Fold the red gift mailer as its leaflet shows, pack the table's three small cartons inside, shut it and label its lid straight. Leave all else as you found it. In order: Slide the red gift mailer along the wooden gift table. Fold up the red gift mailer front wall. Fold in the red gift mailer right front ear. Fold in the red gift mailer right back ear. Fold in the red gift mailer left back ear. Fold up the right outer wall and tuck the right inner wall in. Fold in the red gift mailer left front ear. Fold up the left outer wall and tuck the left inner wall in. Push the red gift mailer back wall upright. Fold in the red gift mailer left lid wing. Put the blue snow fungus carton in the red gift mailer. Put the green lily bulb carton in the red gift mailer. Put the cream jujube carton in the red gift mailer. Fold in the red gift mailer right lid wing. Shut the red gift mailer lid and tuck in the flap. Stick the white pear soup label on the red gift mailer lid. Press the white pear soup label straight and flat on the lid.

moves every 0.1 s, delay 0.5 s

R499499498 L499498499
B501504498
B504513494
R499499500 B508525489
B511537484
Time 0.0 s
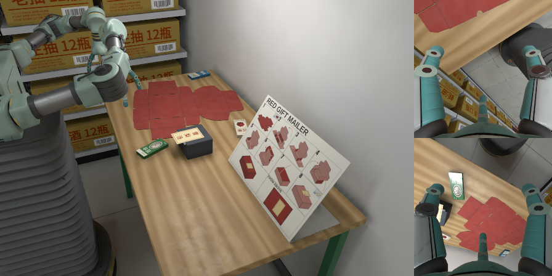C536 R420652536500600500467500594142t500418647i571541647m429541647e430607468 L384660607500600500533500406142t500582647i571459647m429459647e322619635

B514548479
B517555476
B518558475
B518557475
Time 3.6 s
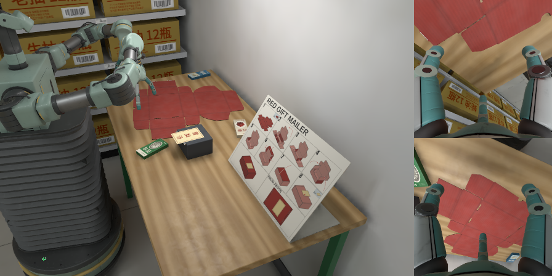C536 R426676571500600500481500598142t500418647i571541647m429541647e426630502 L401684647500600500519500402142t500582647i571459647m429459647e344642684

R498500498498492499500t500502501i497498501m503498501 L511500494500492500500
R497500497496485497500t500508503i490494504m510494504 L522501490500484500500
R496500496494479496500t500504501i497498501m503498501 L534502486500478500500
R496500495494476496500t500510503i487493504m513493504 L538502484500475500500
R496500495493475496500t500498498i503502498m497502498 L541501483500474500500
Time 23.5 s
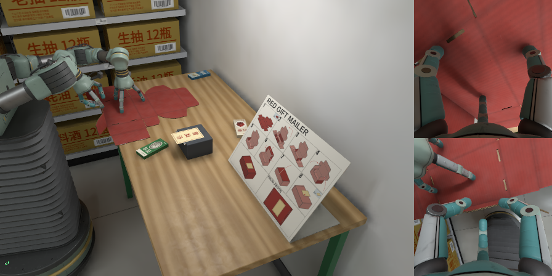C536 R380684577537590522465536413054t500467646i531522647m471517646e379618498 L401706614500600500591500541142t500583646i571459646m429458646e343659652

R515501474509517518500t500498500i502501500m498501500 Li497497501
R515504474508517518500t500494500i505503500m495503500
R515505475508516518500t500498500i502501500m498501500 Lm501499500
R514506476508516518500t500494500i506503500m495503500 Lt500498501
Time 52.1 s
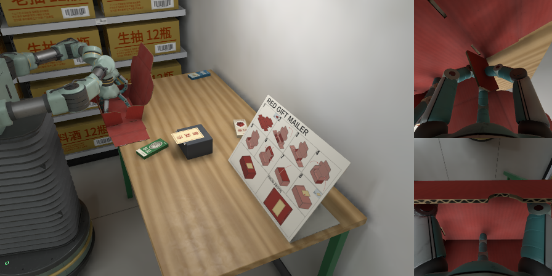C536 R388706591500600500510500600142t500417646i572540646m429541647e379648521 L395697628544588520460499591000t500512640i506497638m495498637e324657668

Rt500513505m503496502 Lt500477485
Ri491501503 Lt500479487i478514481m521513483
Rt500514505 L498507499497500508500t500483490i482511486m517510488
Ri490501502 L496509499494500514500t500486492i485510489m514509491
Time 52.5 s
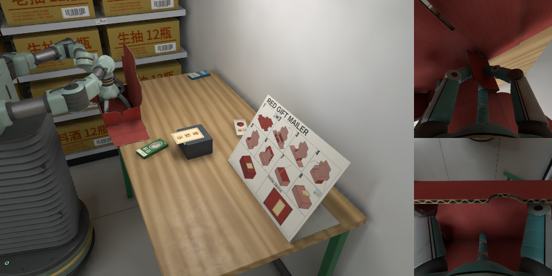C536 R388706590500600500510500600142t500417646i572541647m429541647e379648521 L391698627553581524459500591000t500510644i506496642m496497641e321657670

L496509499491500520500t500488493i487509491m511507493
L495510499490500522500t500489494i489508492m510507494
Rt500513504 L493512498490500523500t500490495i490507493m509506495
L492513497490500524500t500491496i491507494m508506495
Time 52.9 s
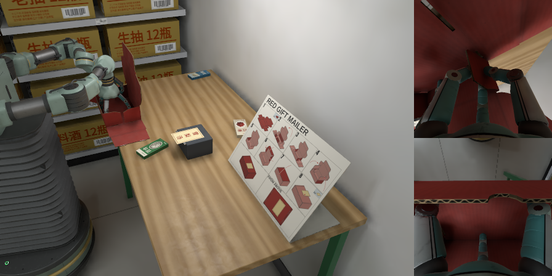C536 R388706590500600500510500600142t500417647i572541647m429541647e379648521 L391698627553581524459500591000t500509644i506496643m496497641e321657670

L490514497489500524500t500493497i493507495m508505496
L490514497489499524500i494506495
Ri489501504 L489515497489499524500i496506496
L489514498490499524500t500494497
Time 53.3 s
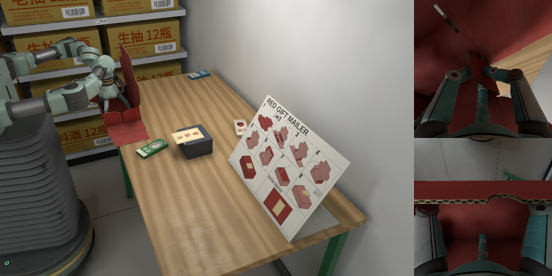C536 R388706590500600500510500600142t500417647i572541646m429541647e379648522 L390699626538591518459500591000t500509644i505495643m495496642e323656669

L491516498491500520500i499505498m511505494
L492517498493500515500
L493520499495500512500
L494521499496500510500m512504494
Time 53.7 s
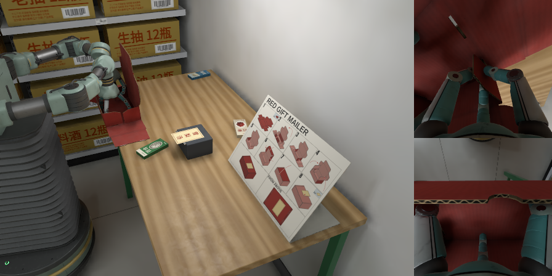C536 R388706590500600500510500600142t500417647i572541646m429541647e379648521 L389700626517598508459500591001t500510644i501495641m491497644e326654667

Ri488501503m504495501 L494524499496499510500i500505500
L495523500496499509500
L495523500497500508500
L496519500
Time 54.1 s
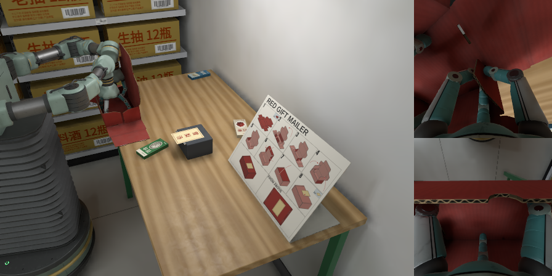C536 R388706590500600500509500600142t500417647i572541646m429542647e379648521 L388702625499600499459500591001t500509643i500495640m490496644e330653664

Ri488500504m504495503 Lt500496499
Rt500512503m505494503
hold
Rm505494504
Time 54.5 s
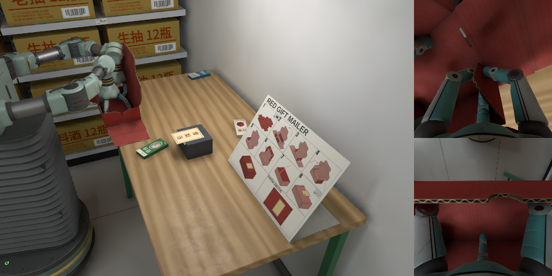C536 R388706590500600500509500600142t500417647i572541646m428542645e379648522 L387705625491599496458500591000t500508642i501494640m491495644e332654663

R501515500 L496515500499500503500t500489495i491510493m519510488
R501508500i488499504 L496515500499500504500t500481489i482515484m528515478
R502497500501502500500t500508503i493498502m504496502 L497515500498500505500t500480488i481516482m529516476
R503483499503502500500 L497515500498500506500
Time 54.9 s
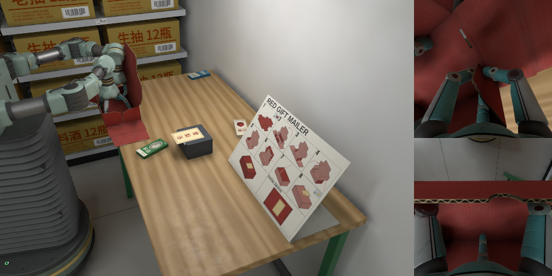C536 R388706590500600500509500600142t500417646i571542646m428542646e379648522 L387705625489599495459500591000t500508642i501494640m491495644e333654662

R505465496506501500500t500504501i497499501m502498501
R507447491510500500500t500510502i487491504m515492504 L496515500499499505500
R507437482514498499500t500521503i472482505m531483505
R507438470517497499500t500498498i502500498m499502498
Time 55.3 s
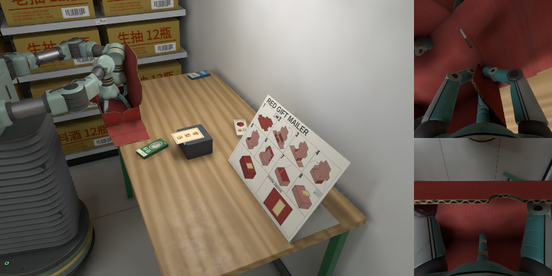C536 R388706590500600500509500600142t500418646i571542647m428541647e379648521 L387705625488599495459500591000t500508642i501494640m491496644e333654662

R505446457518497500500t500500497i504501496m496503496
R503459445519496500500t500492496i513507494m487508494
R502475436519496500500t500506499i499499497m502499497
R501490430519496500500t500505499i500500498m505497498e504536407
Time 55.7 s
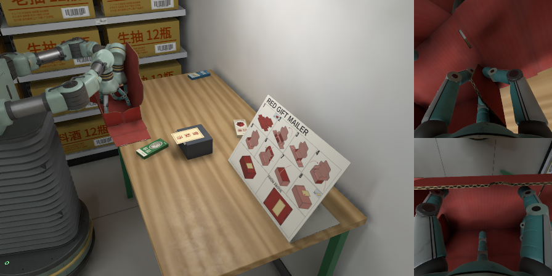C536 R390695589500600507510493599128t500427649i562537650m437536650e380644518 L387705625487599494459501591000t500507642i501494640m491496644e333654662

R500503428518496500500t500508499i492495499m508495499e496544406
R501513428518497500500t500504500i497498500m503498500
R502522430517497500500t500508500i491495500m504497500
R503527433517497500500i495497500m505497500
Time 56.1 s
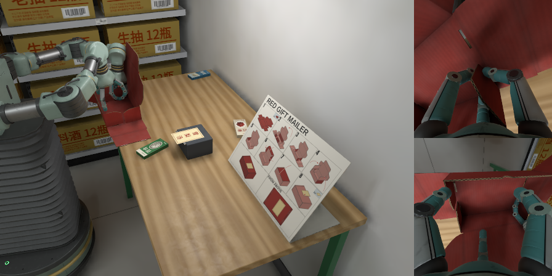C536 R391679577500596526506474596124t500430647i560535648m439535648e385640498 L387705625487599494459500591000t500507642i501494640m491496644e333654662

R506532436517496500500t500507500i491495500m509495500
R509537439517496500500t500506500i496498500m505498500
R514542443518496500500t500506500i491495500m509495500
R521546449519496500500t500506500i496498500m504497500
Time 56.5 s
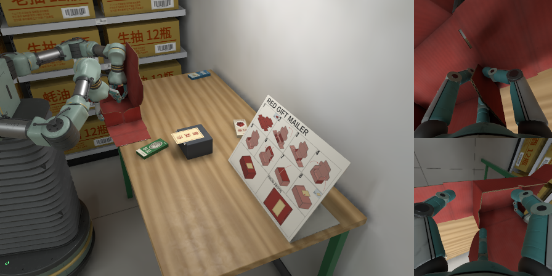C536 R392679555499589546502454589109t500438647i555531647m446531647e385651468 L387705625487599494459501591000t500507642i501494640m491496644e333654662

R529547461519496500500t500506500i490494500m510494500
R538544478517497499500t500506500i496498500m504497500
R535534496512498499500i496498500m504498500
R524519513507499499500t500505500i496498500m504498500 L496515501
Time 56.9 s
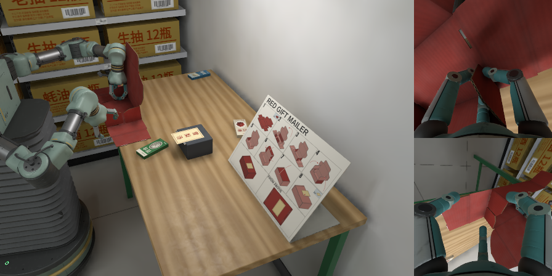C536 R394689535497579562499438579092t500446647i547527647m453527647e374668441 L387705625487599494459501591000t500507642i501494640m491496644e333654662

R508504524t500502500i498499500m502499500
R496493529t500509499i489493498m511494498
R492480527498500500500t500502500i498499500m502499500
R492466520495500500500t500508499i491495498m509495498
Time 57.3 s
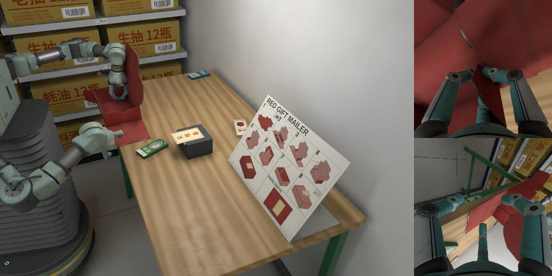C536 R403703523494564576496423564076t500453647i539523647m461522647e361681428 L387705625487599494459500591000t500507642i500494640m491496644e333654662

R494454516492500499500t500498501i503502501m497502501
R494448516490500499500
R493447520489500499500m495503501
R490449526489500499500t500499499
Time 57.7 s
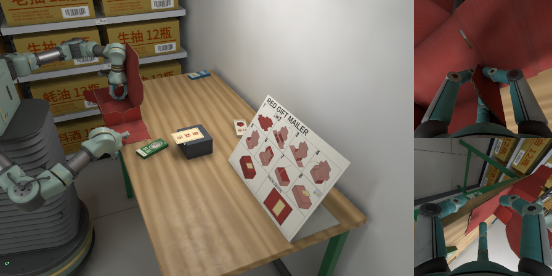C536 R406705530493561579495421561063t500460646i534519646m466519646e363685433 L387705625487599494459501591000t500507642i501494640m491496644e333654662

R488453531489500499500t500500499
R485457535489500499500
R483462540489500499500t500502500
R482466543489500499500
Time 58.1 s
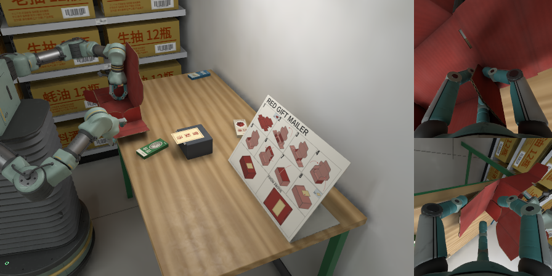C536 R404692535494567574494426567064t500458647i534520647m466520646e369677437 L387705625487599494459501591000t500507642i501494640m491496644e333654662

R481474545491500500500t500503500
R481482545t500503500
R480490545
R480495544t500503500
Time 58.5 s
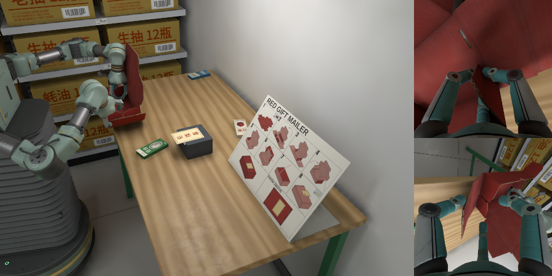C536 R400677544495576565494435575068t500456647i535520647m464521647e377664447 L387705625487599494459501591000t500507642i501494640m491496644e333654662

R483498539
R487499530t500501500
R493500518
R498500505
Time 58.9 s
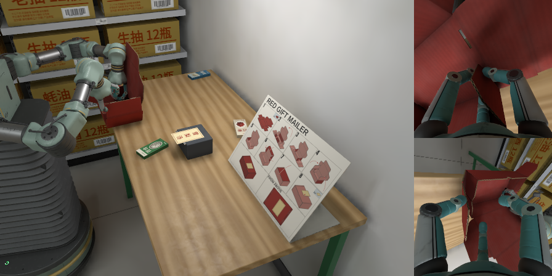C536 R394669557495581558493442581066t500458647i535520647m464521647e383653461 L387705625487599494459501591000t500507642i501494640m491496644e333654662

R506502488
R515505468
R523509450502500500500
R527514440504500500500
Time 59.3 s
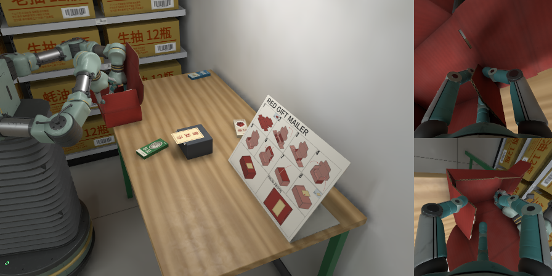C536 R390668568495582557494443582065t500460647i535520647m464521647e386651472 L387705625487599494459501591000t500507642i501494640m491496644e333654662

R527521438508500500500t500499500
R525531442510500501500
R519531453510500501500t500499500
R512522471t500499500
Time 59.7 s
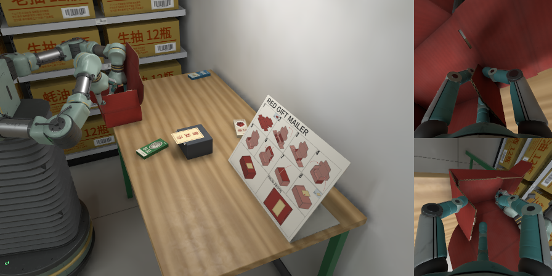C536 R391669564495582558493442581065t500460647i535520647m464521647e385652471 L387705625487599494459501591000t500507642i501494640m491496644e333654662

hold
hold
hold
hold
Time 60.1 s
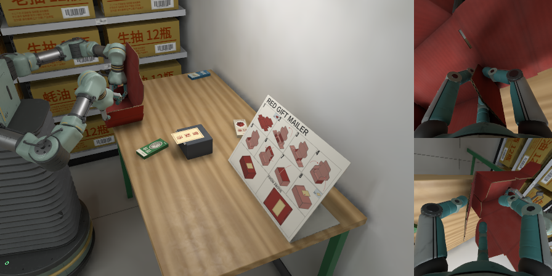C536 R400676546494576564494436576065t500460647i535520647m464521647e380660452 L387705625487599494459501591000t500507642i501494640m491496644e333654662

hold
hold
R500500502
hold
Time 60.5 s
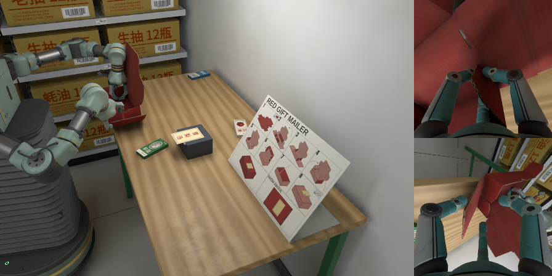C536 R402680540494574568494432573066t500459647i535520647m464521647e376666445 L387705625487599494459501591000t500507642i500494640m491496644e333654662

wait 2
R517497496501493500500t500497500i503502500m497501500
R533495492502485501500t500496500i504502500m496502500
R547494488503479501500t500495500i505503500m495503500
R550494487503476501500m497502500
R547498485503478500500t500496500i504502500m497502500
R542504484503481500500
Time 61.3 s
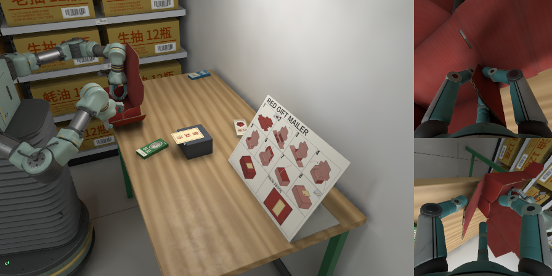C536 R402680541494574567494432573066t500459647i535520647m464521647e376666445 L387705625487599494459501591000t500507642i500494640m491496644e333654662

R531518483502488499500m498501500
R519531485
R507538494501498500500
R498537506
